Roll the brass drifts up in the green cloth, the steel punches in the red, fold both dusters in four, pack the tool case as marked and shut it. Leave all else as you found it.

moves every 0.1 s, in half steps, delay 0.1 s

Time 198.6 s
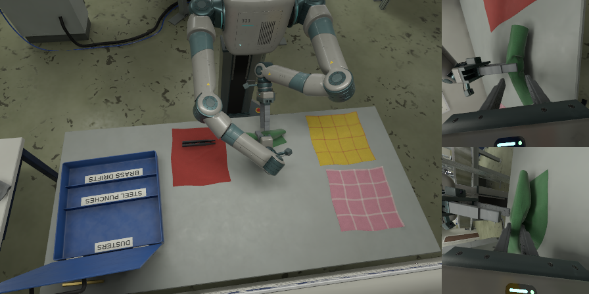C563 R554785406490558581507582443024e495721400 L562778410508567426492574566058e617698413

L501498503
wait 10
L500510496
L502520488501498498496
L505532478e509508500
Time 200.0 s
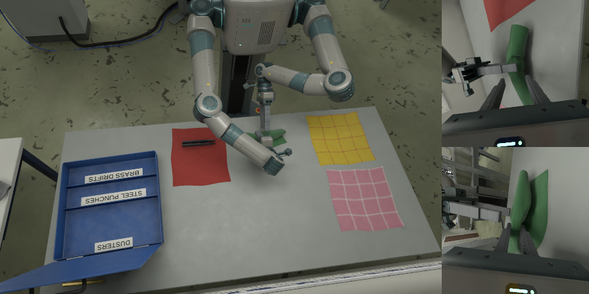C563 R554785406490558581507582443024e495721400 L562779409508567426492574566054e617698413

L507534472
L505532471
L505530471500500500494
L502524476
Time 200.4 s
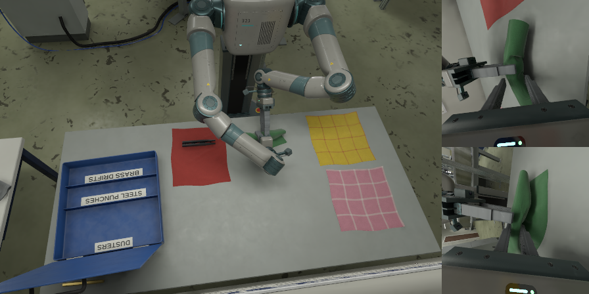C563 R554785406490558581507582443024e495721400 L563784405509567426492574567048e619700413

L502516480499500502491
L501508487
L501502494500500500490
L501498498
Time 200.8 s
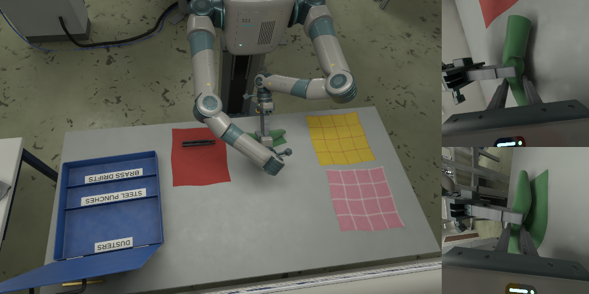C563 R554785406490558581507582443024e495721400 L563787402509567426492574567029e620700413

L500496500
L500496500
hold
hold
L501498503498500499490
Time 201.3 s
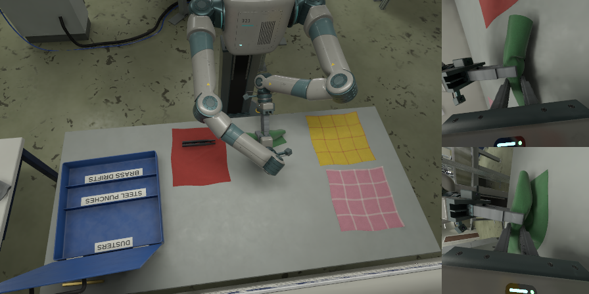C563 R554785406490558581507582443024e495721400 L563786401509567426492574567029e620700413

L499496502
L500496500
hold
L500496500499500502490
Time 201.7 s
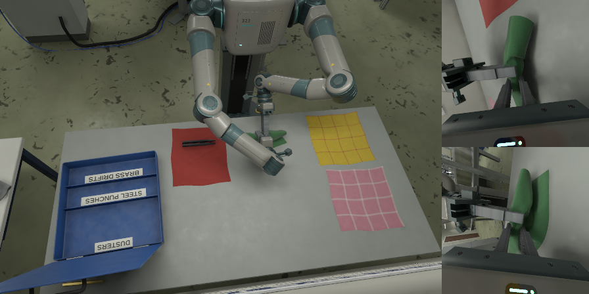C563 R554785406490557581507582443024e495721400 L563786401509567426492574566020e620700413

R500498504 L500496500499500502490
L499498502500500500492
L499498502500500500492
L499498502500500500492
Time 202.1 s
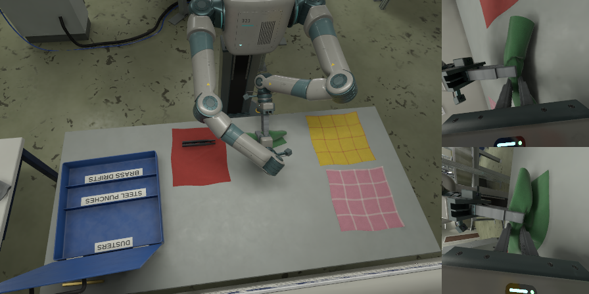C563 R554785406490557581507582443024e495721400 L564786401509566426492575566016e620700413

hold
hold
R500498504500500500510
hold
L500496500500500500493
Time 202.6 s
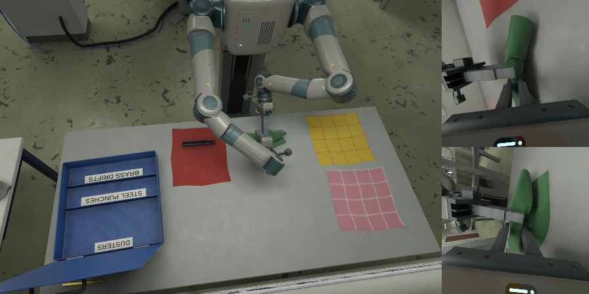C563 R554785406490557581507582443034e495721400 L563787401509567426492575566015e620700413

R499498502500500500497 L501496503500500500493
L501496503500500500493
hold
R500498504498500499505
